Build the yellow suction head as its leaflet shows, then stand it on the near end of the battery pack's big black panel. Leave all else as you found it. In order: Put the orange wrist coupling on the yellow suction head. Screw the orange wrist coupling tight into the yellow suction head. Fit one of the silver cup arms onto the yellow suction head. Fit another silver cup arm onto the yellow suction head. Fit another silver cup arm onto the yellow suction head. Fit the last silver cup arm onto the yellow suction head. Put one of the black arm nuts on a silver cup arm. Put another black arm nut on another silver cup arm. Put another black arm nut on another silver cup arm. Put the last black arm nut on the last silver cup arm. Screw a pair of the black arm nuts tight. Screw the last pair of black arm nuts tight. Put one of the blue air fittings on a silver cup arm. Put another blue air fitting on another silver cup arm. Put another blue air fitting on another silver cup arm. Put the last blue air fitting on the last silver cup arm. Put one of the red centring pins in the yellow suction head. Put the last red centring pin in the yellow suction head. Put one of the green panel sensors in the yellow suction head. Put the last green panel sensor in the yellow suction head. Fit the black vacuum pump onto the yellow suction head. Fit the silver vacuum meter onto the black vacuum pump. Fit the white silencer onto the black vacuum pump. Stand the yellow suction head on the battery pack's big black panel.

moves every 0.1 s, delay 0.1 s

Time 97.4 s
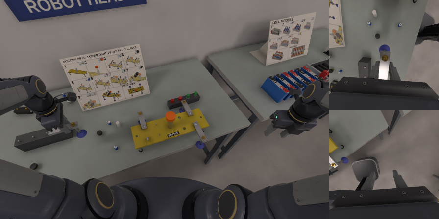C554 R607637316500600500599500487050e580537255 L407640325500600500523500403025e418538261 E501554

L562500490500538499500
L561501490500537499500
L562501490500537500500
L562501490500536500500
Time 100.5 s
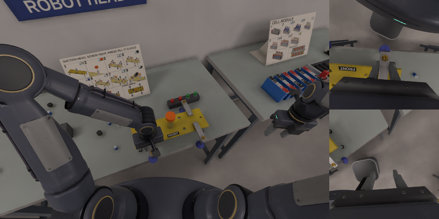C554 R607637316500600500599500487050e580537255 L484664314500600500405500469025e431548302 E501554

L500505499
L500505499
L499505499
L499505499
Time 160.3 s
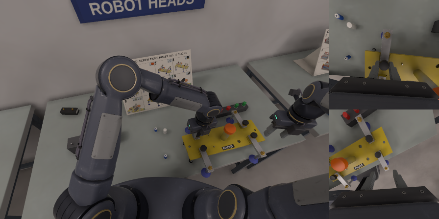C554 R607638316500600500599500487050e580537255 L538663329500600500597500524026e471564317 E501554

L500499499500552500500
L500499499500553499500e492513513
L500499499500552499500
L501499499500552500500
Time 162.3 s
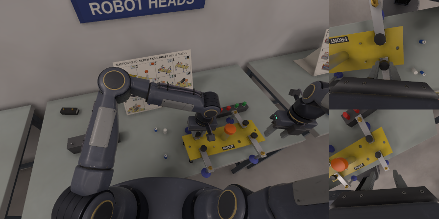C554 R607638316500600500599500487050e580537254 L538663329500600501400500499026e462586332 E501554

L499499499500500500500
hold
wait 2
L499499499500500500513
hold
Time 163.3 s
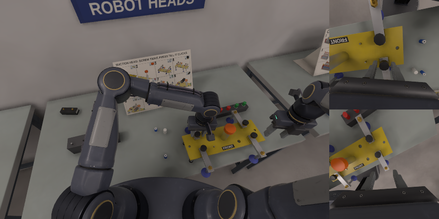C554 R607638316500600500599500487050e580537255 L538663329500600500400500499039e462586333 E501554

R496505508500483500500 L500482497499494500500
R495507512500472500500 L500481497499481500500
R494508514500463500497 L499487498500465500500
R494509515501457500500 L499491499501454500500e501487494
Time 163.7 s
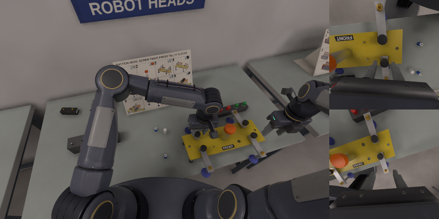C554 R606640320500600499599500516050e582538260 L538657329500600499402500480039e462581330 E501554

R495509514501454500500 L499492499500451500500e502489494
R495508512500453500500 L499493499500451500500e502488493
R495507512500453500500 L499494499500450500503e502486492
R495507512501454500500 L499494499500451500500e503486492
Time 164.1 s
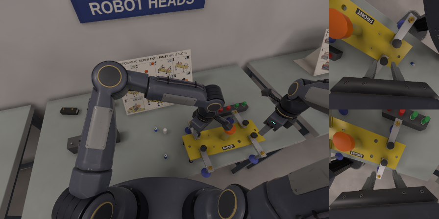C554 R604644325500600499573501569047e583540265 L538654329500600500432500426039e462576328 E501554

R495507512501453500497 L499494499500450500500e503486491
R495507512501453499500 L499494499500450500500e503486491
R495507511500454499500 L499494499500451500500e503487491
R495507512500454500500 L499494499500452500500e503487490
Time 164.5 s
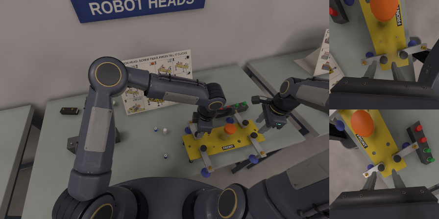C554 R602648331500600500505500600044e586543271 L538652329500600500507500400042e463569323 E501554

R495507512500453500500 L499495499500451500500e504487490
R495507513501453500500 L499495499500450500500e504487489
R494508514501453500500 L499495499500450500500e504487489
R495509514500457500500 L499495499500451500500e505488489
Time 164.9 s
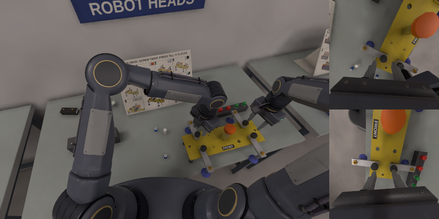C554 R600651337500600500440500580044e590546276 L538650329500600500572500430042e465563318 E501554

R495508513500463500500 L499496500500451500500e505489489
R495507511500472500500 L499499499500451500500e506490489
R496505508500480500500 L499502499500451500500
R497502504501490500500 L499504499501452500500
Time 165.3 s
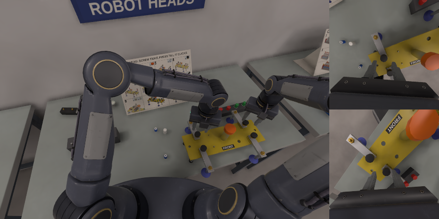C554 R599655342500600499410500545044e592549280 L538649329500600500599500487042e467560315 E501554

L499504499501451500500
R499499500500499500500 L498504499500450500500e508494491
R499499499500500500500 L499504499500452499500e507496492
L499505499500452499500e509495491
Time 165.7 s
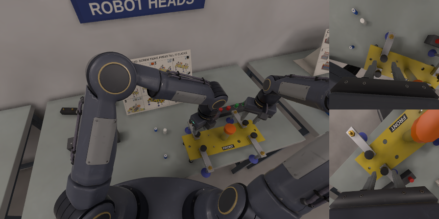C554 R598656344500600500407500535044e593550281 L538652329500600500578500563042e472556309 E501554

L499505499501451500500e512495489
L499505499501455500500
L499506499500458500500
L499505499500468500500
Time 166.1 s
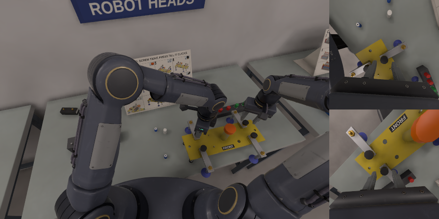C554 R598656344500600500407500536044e593550281 L538654329500600500520500598042e476553304 E501554

L499503499500479500500
L499501499500488500500
hold
hold
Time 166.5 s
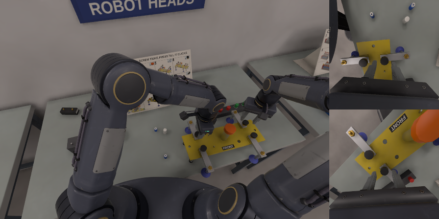C554 R598656344500600500407500536044e593550281 L538656329499600500493500600042e478553303 E501554

R499507500 L499508499e505502500
R499516501 L499516499500500499500e510504499
R499518500 L499519499e512505499
R499514499 L499514499e509504499
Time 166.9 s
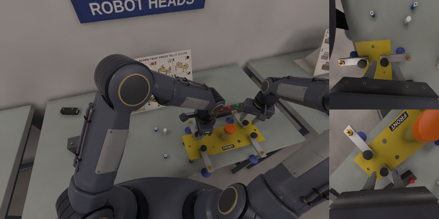C554 R598660344499600500407500536044e594552284 L538660329500600500492500600042e481554302 E501554

R499507498 L498508499
hold
hold
R499499499500500499460 L499499499501500500460
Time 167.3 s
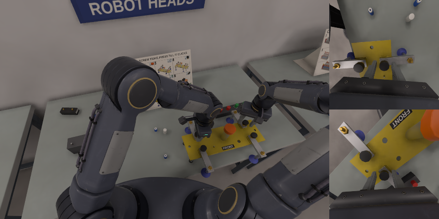C554 R598663344500600500407500536044e594553285 L538663329500600500492500600042e483555302 E501554

R499499500500500500460 L500499499501500500460
R499499500500500500460 L499499499500500500460
R499499499 L499499499500500500463
hold
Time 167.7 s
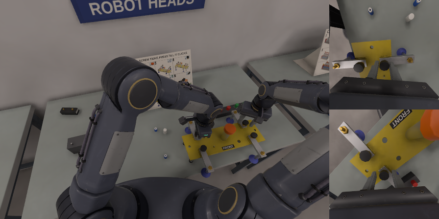C554 R598663344500600500407500536036e594553285 L538663329500600500492500600026e483555302 E501554

R499499499500500500471
hold
hold
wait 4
R499499499501523500500 L499499499500523500500
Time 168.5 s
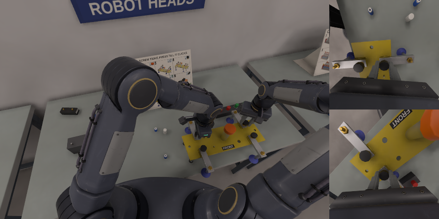C554 R598663344500600499407500536027e594553285 L538663329500600501492499600026e483555302 E501554

R499499499501546500500 L499500499500546500500
R499499499500555500500 L499500499500555500500
R499499499500556500500 L499500499500556500500e486510519
R499499499500556500500 L499500499500556500500
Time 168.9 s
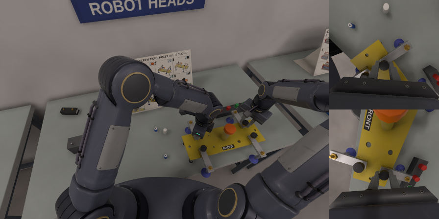C554 R598663344500600500446500584027e591552286 L538663329500600501553499585026e480557306 E501554

R499499499500556500500 L499500500499556500500
R499499499500556500500 L499500500499555500500
R499499499500557500500 L500500500500557500500
R499499499500556500500 L500500500500556500500e490514516
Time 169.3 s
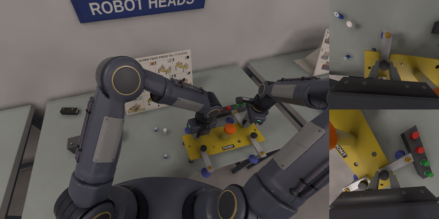C554 R598663344500600500536500593027e586550289 L538663329500600500600500509026e473562314 E501554

R499499499500557500500 L500500500500556500500
R499499499500557500500 L500500500500556500500
R499499499500556500500 L500500500500556500500
R499499499500556500500 L500500500500557500500e492516514
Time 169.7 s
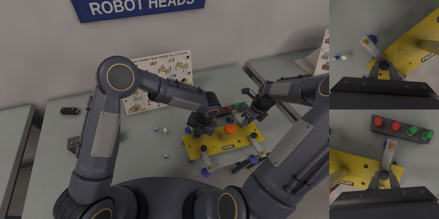C554 R599663344500600500589500546027e582549291 L538663329500600499581500441026e470566319 E501554

R499499500500556500500 L501500500500557500500
R499499500500557500500 L501500500500557500500
R499499500500557500500e482499511 L501500499500557499500
R499499500500556500500 L501500499500556499500e493515511
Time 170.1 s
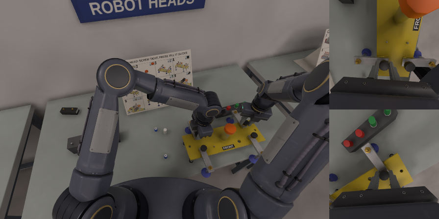C554 R598663344500600500590500456027e574548295 L538663329499600499500499400026e467573325 E501554

R499499499500556500500 L501500499500556499500
R499499499500557500500 L501500499500557499500
R499499499500557500500 L501500498500557499500e495515509
R499499499500557500500 L501500498499557500500
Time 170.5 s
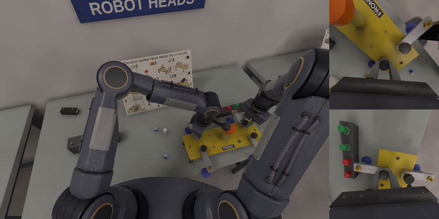C554 R598663344500600500538500408027e569548298 L538663329499600500434500425026e465577328 E501554

R499499499500557500500 L501500498499556500500
R499499499500557500500 L501500498499556500500e496516508
R499499499500556500500 L500500498499556500500
R499499499500556500500 L500500498499557500500
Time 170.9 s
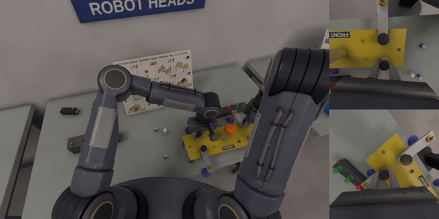C554 R598663344500600500448500415027e558550303 L538663329499600501400499508026e463584331 E501554

R499499499500556500500 L500500498500557500500
R499499499500556500500 L500500498500557500500e497514506
R499499499500555500500 L500500498500555500500
R499499499500556500500 L499500498500556500500
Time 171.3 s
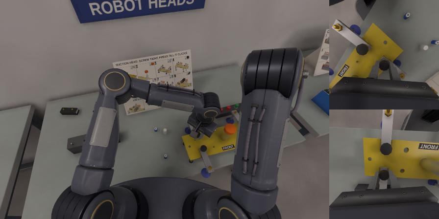C554 R598664344500600500402500480027e550554308 L538664329500600501438499578026e462589333 E501554

R499499499500557500500e476517515 L499500498500553500500e498512504
R499499499500557500500 L499500499500534500500
R499499499500552500510 L499500499500512500510
R499499499500533500509 L499500499500502500509
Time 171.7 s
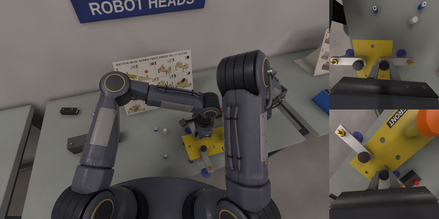C554 R598664344500600500418500558027e541560314 L538664329500600501484499599026e461592334 E501554

hold
hold
L499499499
hold
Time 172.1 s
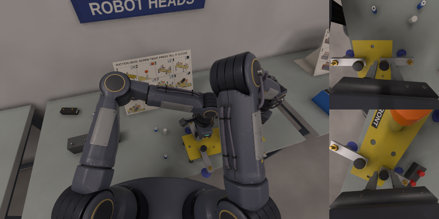C554 R598663344500600500425500566036e540561315 L538664329500600501484499599035e461592334 E501554

R500499498500496500500 L499499499500496500500
R500499498500477500500 L499499499500478500500
R499499499500456500500 L499499499500458500500e502494498
R499499499500446500500 L500499499500449500500
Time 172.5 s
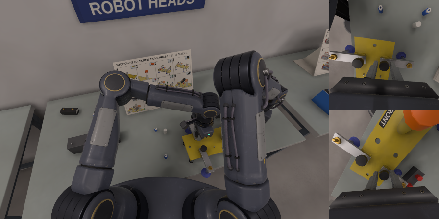C554 R598664344500600500408500539036e543559313 L538664329500600500454500589035e461590334 E501554

R499499499500444500500 L499499499500447500500
R499499499500443500500 L499499499500445500500e502490496
R499499499500444500500 L499499499500447500500
R499499499500444500500 L499499499500446500500
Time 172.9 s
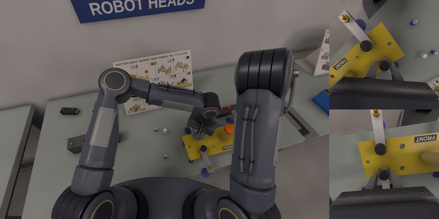C554 R598664344500600500410500457036e552553307 L538664329500600500405500530035e462586332 E501554

R500499499500445500500 L499499499500447500500e503490495
R499499499500444500500 L499499499500446500500
R499499499500444500500 L499500499500447500500
R499499499500443500500 L499499499500446500500e504490495
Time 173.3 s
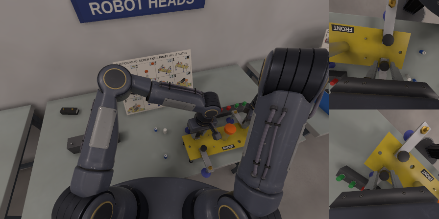C554 R598663344500600500469500405036e561550302 L538663329500600500411500454035e464580329 E501554

R499499499500443500500 L499499499500446500500
R499499499500443501500 L499499499500446500500
R499499499500444501500 L499499499500446500500e505489493
R499498499501445500500 L500499498500446500500
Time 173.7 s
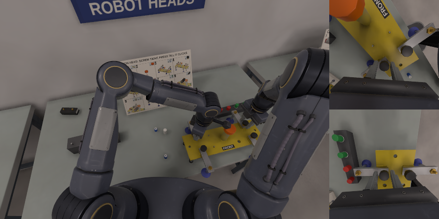C554 R598664344500600500541500409036e567549299 L538664329500600500461500408035e465577327 E501554

R499498499501445500500 L499500499500447500500
R499499499500444500500 L499499499500447500500
R499499499500444500500 L499499499500447500500e506490492
R499499499500444500500 L499499499500446500500
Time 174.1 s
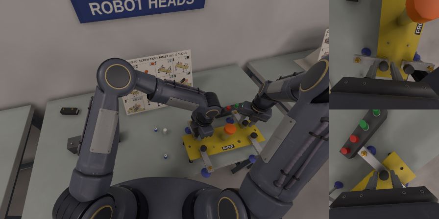C554 R598664344500600500598500478036e577548294 L538664329500600500547500412035e468570323 E501554

R499499499500444499500 L498500499500446500500
R499499499500444499500 L499499499500447500500
R499499499500445500500 L499499499500448500500e507490490
R499499499500444500500 L499499500500447500500
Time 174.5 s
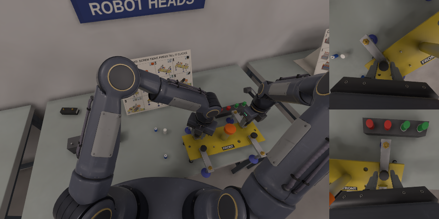C554 R598664344500600500582500557036e583549291 L538664329500600500596500471035e471565318 E501554

R499499499500444500500 L499499499500446500500
R499499499500443500500e509503496 L500499499500446500500
R499499499500443500500 L499499499500446500500
R498499499500444500500 L499499499500446499500
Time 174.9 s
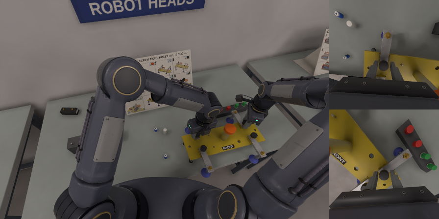C554 R598663344500600500513500599036e587550289 L538664329500600500588500548035e476560312 E501554

R499499499500444500500 L499499499501446500500e510492487
R499499499500444500500 L499499499500447500500
R499499499500444500500 L499499499500447500500
R499499499500443500500 L498499499500446500500
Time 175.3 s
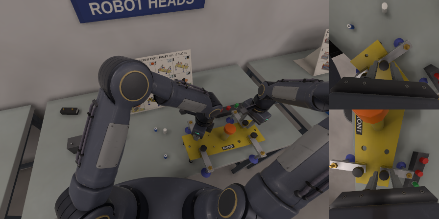C554 R598663344500600499436501577036e592552286 L538663329500600500528500596035e480557306 E501554

R499499499500447500500 L499500499500450500500e517493480
R499499499501467500500 L499500499501469500500
L499499499501488500500
hold
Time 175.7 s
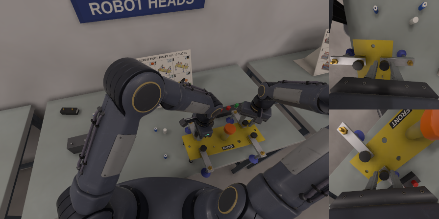C554 R598663344500600500407500536036e594553285 L538664329500600501480499598035e484554300 E501554

R499499500500500500465 L499499500500500500465
R499499499
hold
hold
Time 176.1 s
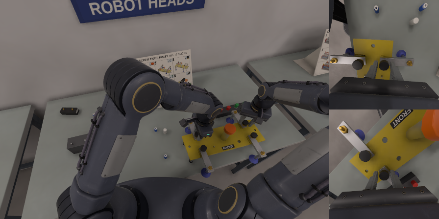C554 R598663344500600500407500536036e595553285 L538663329500600501480499598035e485554300 E501554

hold
hold
hold
hold
R499499499500523500500 L499500499500523500500e501500500
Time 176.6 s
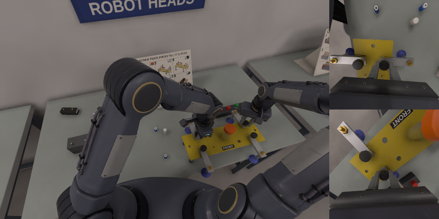C554 R598663344500600500407500536027e595553285 L538663329500600501480499598026e485554300 E501554

R499499499500546500500 L499500499500545500500
R499499499500556500500 L499500499500553500500
R499499499500556500500 L499500499500553500500
R499499499500555500500 L499500499500553500500
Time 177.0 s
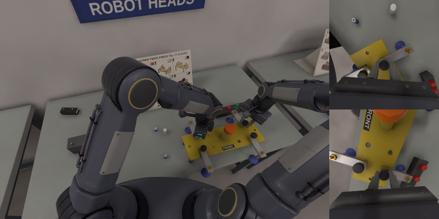C554 R598664344500600500456500590027e591551287 L538664329500600500549499587026e482556304 E501554

R499499499500556500500 L499500500500553500500
R499499499500557500500 L499500500500554500500
R499499499500556500500 L499500500500554500500e487511519
R499499499500555500500 L499500500500553500500
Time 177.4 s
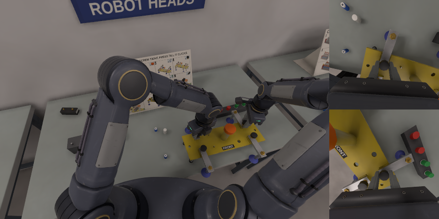C554 R598664344500600500526500597027e587550289 L538664329500600500593500536026e478558308 E501554

R499499499500557500500 L500500500500554500500
R499499499500557500500 L500500500500554500500
R499499499500556500500e484498508 L500500500500554500500
R499499499500557500500 L500500500500555500500
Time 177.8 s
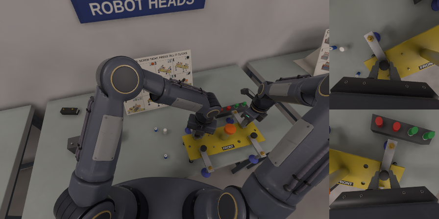C554 R598664344500600500593500537027e581549292 L538664329500600499587500451026e472563316 E501554

R499499499500557500500 L501500500500555500500
R499499499500556500500 L501500500500553500500e492515514
R499499499500556500500 L501500500500553499500
R499499499500556500500 L501500500500554499500
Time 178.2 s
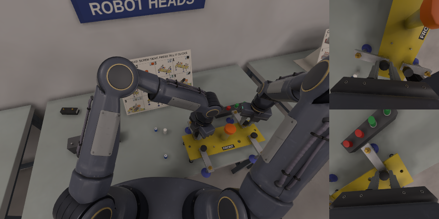C554 R598664344500600500594500465027e576548295 L538664329499600499534499406026e470567320 E501554

R499499499500556500500 L501500499500554499500
R499499499500556500500 L501500499500554499500e494515511
R499499499500556500500 L501500499500554499500
R499499499500557500500 L501500498500555499500
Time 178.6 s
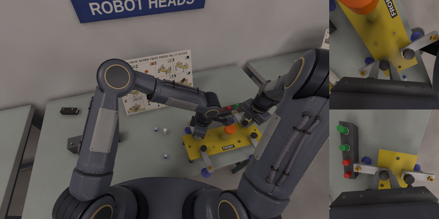C554 R598664344500600500527500404027e567549299 L538664329499600500448499414026e466574326 E501554

R499499499500556500500 L501500498500554500500e495515510
R499500499500556500500 L501500498499554500500
R499500499500556500500e476508514 L501500498499554500500
R499500499500556500500 L501500498499554500500
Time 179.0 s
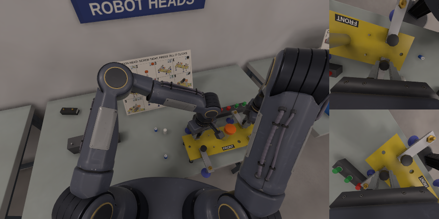C554 R598664344499600500447500415027e559550304 L538664329499600501403499477026e464580329 E501554

R499500499500556500500 L500500498499553500500
R499500499499556500500 L500500498500554500500
R499500499499557500500 L500500498500555500500e496515507
R499500499499556500500 L500500498500555500500
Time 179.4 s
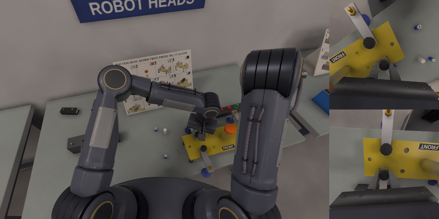C554 R598664344500600500402500480027e549554309 L538664329500600501415499552026e463584332 E501554

R499500499500557500500 L499500498500555500500e497516507
R499500499500556500500 L499500498500554500500e496518507
R499500499500552500510 L499500498500550500510
R499500499500534500509 L499500498500533500509
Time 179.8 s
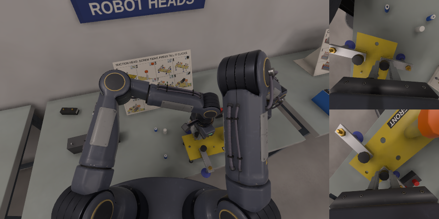C554 R598664344500600500418500557027e541560314 L538664329500600501476499597026e461590334 E501554

R499499499500513500500
hold
R500499499
hold
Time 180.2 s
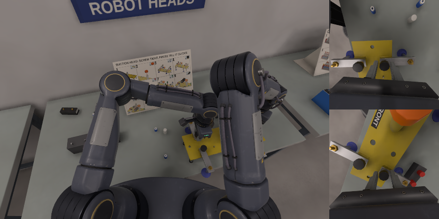C554 R598664344500600500425500567036e540561315 L538664329500600501487500599035e461591334 E501554

R500500499500496500500 L499499500500496500500
R499499498500477500500 L499499500500478500500e501499500
R499499499500456500500 L499499499500458500500
R499499499500445500500 L499499499500448500500
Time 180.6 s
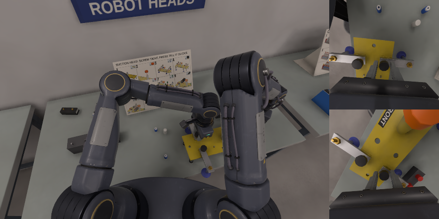C554 R598664344500600500408500539036e543559313 L538664329500600500457500590035e461590334 E501554

R500499499500444500500 L499499499500446500500e503491496
R499499499500444500500 L500499499500446500500
R499499499500444500500 L499500499500446500500
R499499499500443500500 L499499499500445500500e503490496
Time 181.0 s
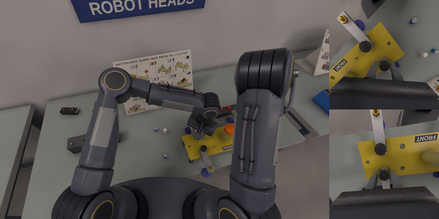C554 R598664344500600500405500468036e550554309 L538664329500600500409500542035e462586332 E501554

R499499499501443500500 L499499499500445500500
R499499499501444500500 L499499499500447500500
R499498498500445500500 L499499499500447500500e504490494
R499498499500444500500 L499499499500446500500
